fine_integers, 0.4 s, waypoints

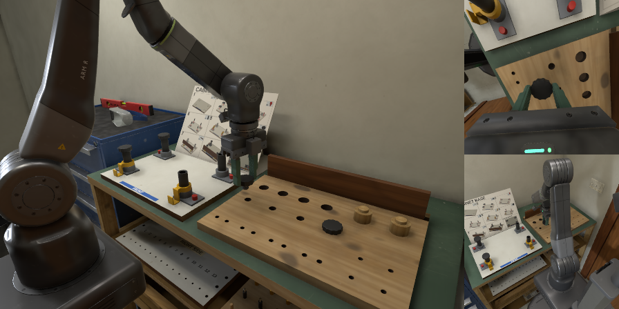R 463 -163 112, 0 0 -100, 98 -19 0, 43. Base. Camera -50 -575 443, 69 61 -37, 65 -76 -4
46323,-16327,11235,24177,20049,-22,4331,0,0,0

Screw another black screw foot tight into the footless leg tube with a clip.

43618,-7884,13392,14302,27973,35,3347,-5,-7,-1
